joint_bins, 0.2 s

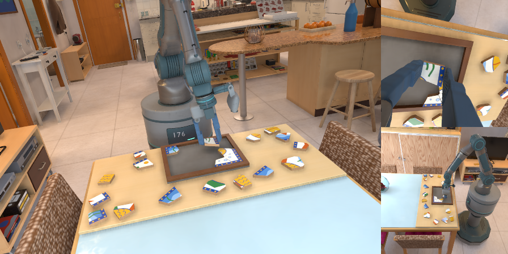R joints -7 22 129 22 27 -4, 439 91 810, 3 18 -98, 15 97 18, 47. Torso joints 81. Base. Camera 1309 -118 1295, -89 12 -43, 19 98 -11

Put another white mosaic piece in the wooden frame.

112 134 122 129 126 137 119 128 128 128 128
